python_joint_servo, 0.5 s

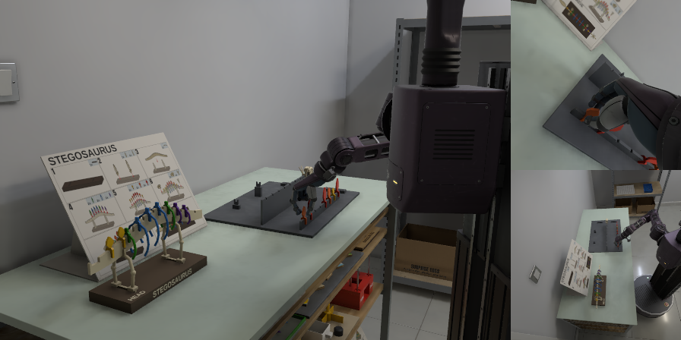R joints 110 128 -130 137 37 -55 49, 263 -409 58, 1 0 -100, 91 -40 1, 15, tips 13 25 105, 20 53 105, 6 54 105, -8 34 55, -18 33 50. Torso joints 666. Base. Camera 342 908 474, 4 -97 -22, -100 -4 0
arm.servo_j([1.915, 2.234, -2.268, 2.384, 0.643, -0.963, 0.848])
arm.gripper.move(0.015)
arm.move_thumb(0.013, 0.025, 0.105)
arm.move_index(0.020, 0.053, 0.105)
arm.move_middle(0.006, 0.054, 0.105)
arm.move_ring(-0.008, 0.034, 0.055)
arm.move_little(-0.018, 0.033, 0.050)
torso.move(0.666)
base.move(0.000, 0.000, 0.000)

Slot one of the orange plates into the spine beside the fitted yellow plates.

arm.servo_j([1.915, 2.232, -2.268, 2.381, 0.643, -0.962, 0.847])
arm.gripper.move(0.000)
arm.move_thumb(0.013, 0.034, 0.105)
arm.move_index(0.020, 0.043, 0.106)
arm.move_middle(0.005, 0.044, 0.106)
arm.move_ring(-0.009, 0.034, 0.055)
